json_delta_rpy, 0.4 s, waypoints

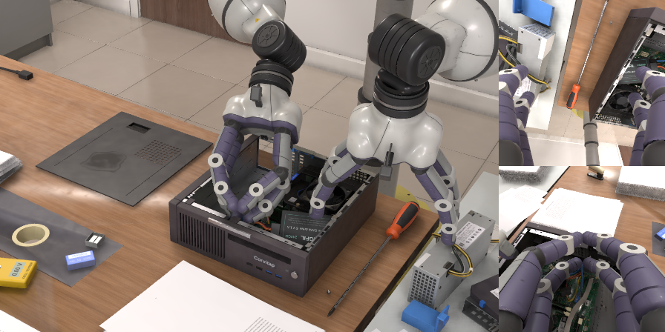R 1027 245 103, 75 32 -57, 40 -92 0, 0, tips 29 -8 235, 29 12 236, -29 14 236, -29 -12 236. L 905 468 129, -15 -6 -99, 35 -94 0, 202, tips 30 115 234, 29 -115 234, -29 -116 235, -29 115 235. Camera 1924 924 930, -67 -50 -55, -61 79 2

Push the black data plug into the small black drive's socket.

{"right": {"position": {"x": 5.0, "y": 1.5, "z": 1.4}, "rotation": {"roll": 0.0, "pitch": 0.0, "yaw": -0.1}, "thumb": {"thumb_x": 0.0, "thumb_y": 13.4, "thumb_z": -5.9}, "index": {"index_x": 0.0, "index_y": -20.0, "index_z": -8.9}, "middle": {"middle_x": 0.0, "middle_y": -20.8, "middle_z": -8.9}, "ring": {"ring_x": 0.0, "ring_y": 22.0, "ring_z": -10.0}}, "left": {"position": {"x": 0.1, "y": -0.1, "z": 0.0}, "thumb": {"thumb_x": -0.3, "thumb_y": 0.1, "thumb_z": 0.4}, "index": {"index_x": 0.0, "index_y": 0.1, "index_z": 0.1}, "middle": {"middle_x": 0.0, "middle_y": -0.1, "middle_z": 0.3}, "ring": {"ring_x": 0.0, "ring_y": -0.1, "ring_z": 0.1}}}
